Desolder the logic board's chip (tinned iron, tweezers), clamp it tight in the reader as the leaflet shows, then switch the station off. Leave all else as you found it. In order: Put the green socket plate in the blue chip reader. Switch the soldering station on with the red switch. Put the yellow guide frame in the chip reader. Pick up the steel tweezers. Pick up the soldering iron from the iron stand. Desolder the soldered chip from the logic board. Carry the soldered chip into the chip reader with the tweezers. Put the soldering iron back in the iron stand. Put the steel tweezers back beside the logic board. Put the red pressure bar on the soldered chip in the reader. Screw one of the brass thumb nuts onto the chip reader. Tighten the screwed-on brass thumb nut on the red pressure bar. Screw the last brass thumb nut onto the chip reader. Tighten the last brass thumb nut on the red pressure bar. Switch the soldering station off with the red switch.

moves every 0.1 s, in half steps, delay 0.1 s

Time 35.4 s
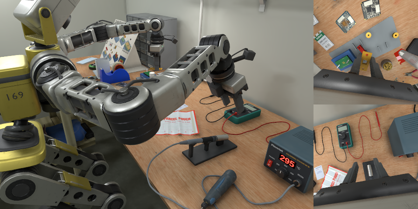C527 R556583404541588523548500412046e487550338 L499593532501600500471500404025e428549545

L469496559501566501500e467494524
L471498558500566500500
L472500553500562500500
L476502543500550500500
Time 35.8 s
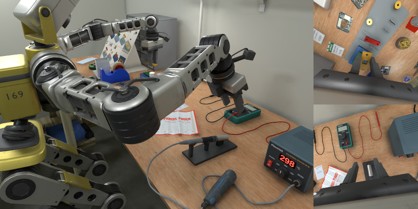C527 R556582404541588523548500412046e487550338 L492591545500600500429500429025e421548550

L484500532501536501500
L492498517501518501500
hold
L500500500500500500500
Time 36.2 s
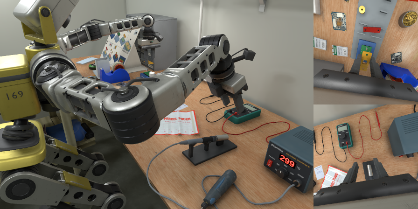C527 R556583404541588523548500412046e487550338 L488592552500600500413500451025e418549552

hold
hold
L500500500
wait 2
L500508500
L500516500501500501500
L499528501503498503500
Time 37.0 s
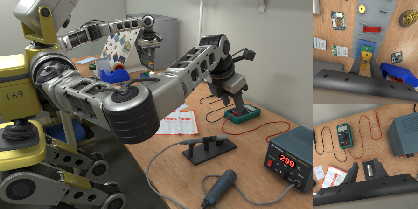C527 R556583404541588523548500412046e487550338 L488593552500600500413500451025e417549552

L500534500504498501500
L500534500
L500526500501500501500
L500516500
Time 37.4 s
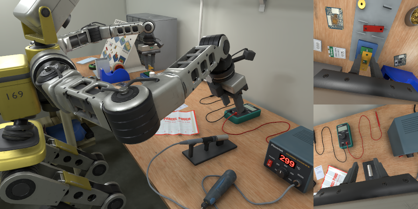C527 R556583404541588523548500412046e487550338 L488599552498600503413500450025e417552552

L500510500
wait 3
L500500500
L500502500
L500506500
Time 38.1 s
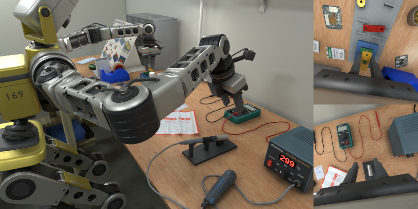C527 R556583404541588523548500412046e487550338 L488601552498600503413500450025e418553552

L500508500
L500510500
L500510500
L500510500
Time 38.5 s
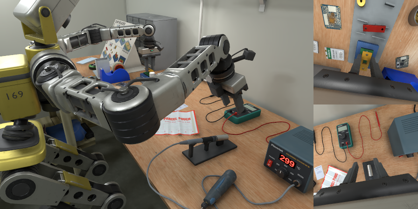C527 R556583404541588523548500412046e487550338 L488603552498600503413500450025e418554552

L500510500
L500510500
L500510500
L500510500
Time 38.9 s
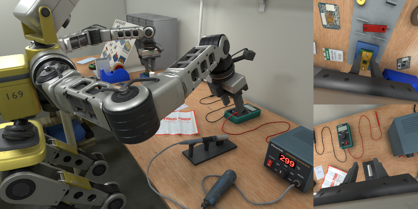C527 R556583404541588523548500412046e487550338 L488605552498600503413500450025e417555553

L500510500
L499508499
L499506499
Re500502500 L500506500e500494500
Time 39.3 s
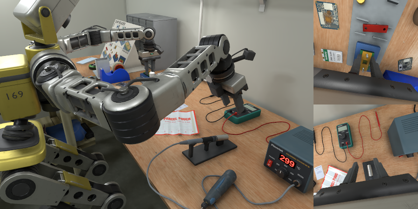C527 R556583404541588523548500412046e487550338 L488607552498600503413500450025e417556553

hold
L500506500
hold
hold
L500500500
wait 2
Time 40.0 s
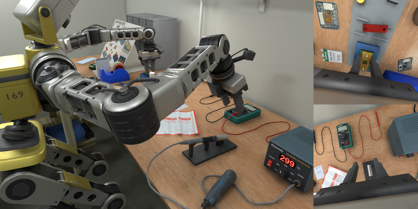C527 R556583404541588523548500412046e487550338 L488607552498600503413500450025e417555553

hold
L500502500500500500510
hold
hold
hold
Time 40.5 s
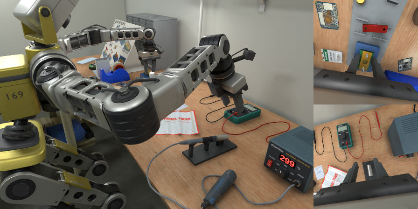C527 R556583404541588523548500412046e487550338 L488607552498600503413500450035e417555553

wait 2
L500492500
L499478499
L494454492500498500500
L484436479500494500500
L469440460499488499500
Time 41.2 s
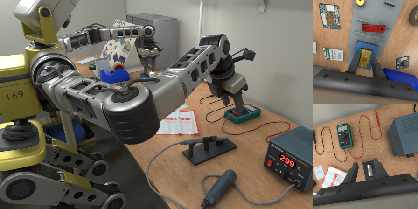C527 R556583404541588523548500412046e487550338 L488602551498600503413500450035e417553553

L453456445499484499505
L443474435499482499500e460484517
L438488428499482501500
L435502423497482500500
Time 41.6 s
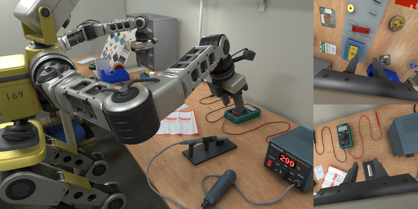C527 R556583404541588523548500412046e487550338 L479592540499600502419501441040e410549556

L437510424497482500500
L441530431497482500500
L449546441497482500500
L463546457497486500500
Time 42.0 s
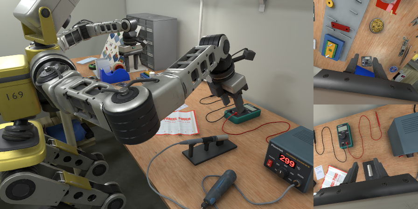C527 R556582404541588523548500412046e487550338 L465594524500600501428501431040e403550558

L479534475497492500500
L491520489
hold
hold
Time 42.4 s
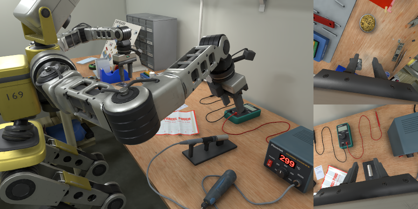C527 R556583404541588523548500412046e487550338 L460602518500600500433500426040e401553559

hold
B496500500
B485500500
B470500500
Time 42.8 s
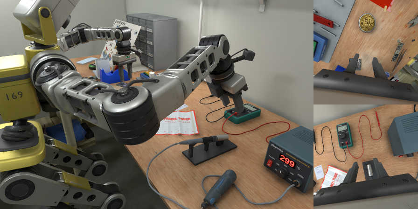C527 R556583403541588523548500412046e487550338 L459602518499600500433499426040e401553559

B456500500
B447500501
B444500501
B447500501
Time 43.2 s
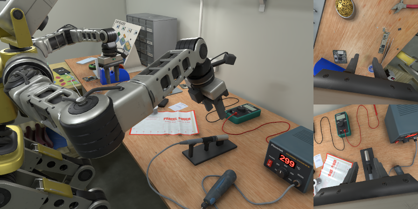C527 R538583394541588523548500412046e472550330 L442602508500600500433500426040e386553551

B455500500
B467500500
B483500500
hold
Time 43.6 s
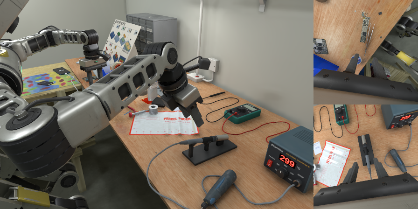C527 R522582385542588523548500412046e455550320 L426601500500600500433500426040e368553541

hold
hold
hold
hold
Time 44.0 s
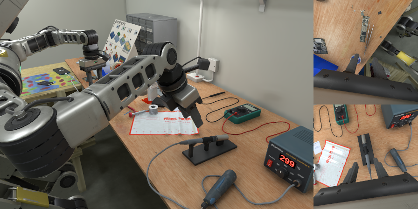C527 R523583386541588523548500412046e454550320 L426602500500600500433500426040e367553541

R503512500500500500495 L500504500493500493471
R506526503 L503510500485500483500
R511546505 L503518500475500474500
R516560507 L504522498469500466500
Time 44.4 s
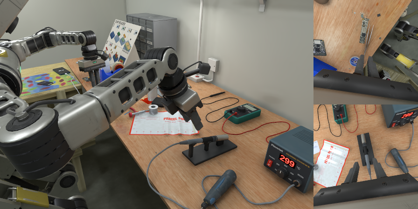C527 R524586386541588523548500412041e454551320 L427603500508599492433500426011e363555542

R517562505 L504522501465500462500
R514556505 L504520501463500460500
R513544507 L504520501465500462500
R513534507 L503520500469500466500
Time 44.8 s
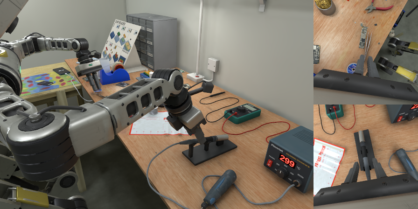C527 R527599387541588523548500412041e456553321 L427608500535588468433499426011e343561543

R511524505 L501520501479500475500
R506514503 L501520501488500486500
R504506501 L501516501
L500510500
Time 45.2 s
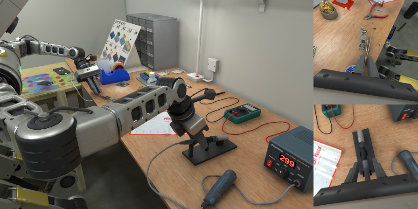C527 R529604388541588523548500412041e457554323 L428612500548576457433500426011e332563542

hold
R497500500 L500502500
hold
hold
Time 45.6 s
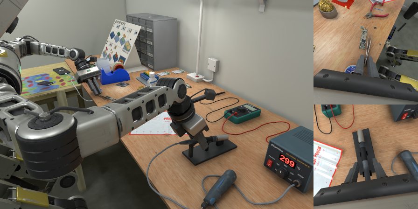C527 R529604388541588523548500412041e457554323 L428613500547577457433500426011e332564542

hold
L500502500
L500504500
L500506500
L501506499
L501506499
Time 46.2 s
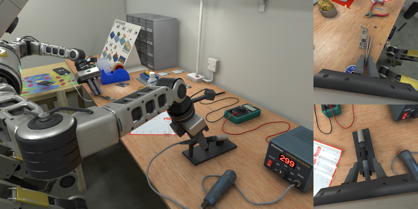C527 R529604388541588523548500412041e457554323 L428614500547577457433500426011e332564542

L500500500
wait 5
L500496497
L498494496
L497494497
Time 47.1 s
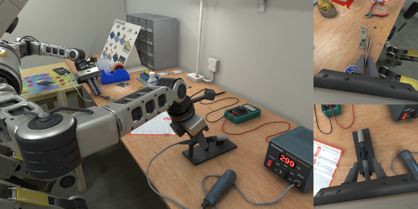C527 R529604388541588523548500412041e457554323 L428613500547577456433500426011e332564542

hold
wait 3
L500500503
hold
hold
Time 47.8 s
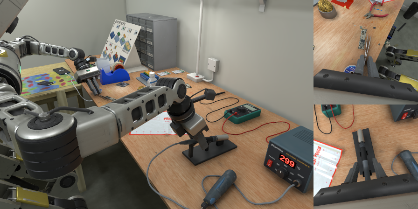C527 R529604388541588523548500412041e457554323 L427613500547577457432500426011e332564542

hold
R500500500500500500460 L500500500500500500488
hold
hold
hold
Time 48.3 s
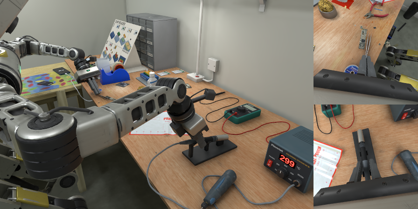C527 R529604388541588523548500412016e457554323 L427613500547577457433500426001e332564542

hold
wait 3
R499496499499500504500 L499494499
R497492497495500509500 L500488500500498500500
R494484497492500514500 L500478500502488504500
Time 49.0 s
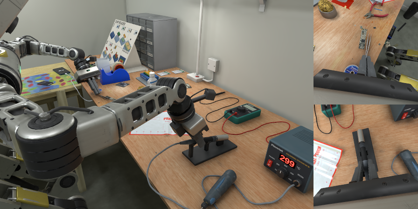C527 R529604388540589523548500412015e457554323 L427612500547577456432500426001e332564542

R490478496491500519500 L500472500503478508500
R481472491489500517500 L501468499503466511500
R474470487491500516500 L501470499503458514500
R470470483493500513500 L501470496501454517500
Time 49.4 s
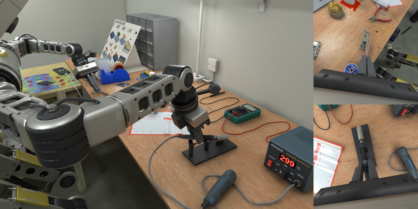C527 R526599387529594516548500412015e460552327 L427607500549580465445498417001e332562542

R468470484495500511500 L500470494499452518500
R467468486495500509500 L500472492499450518500
R465468497496498507500 L500474486498450517500
R460468523499492501500 L499478480495450517500
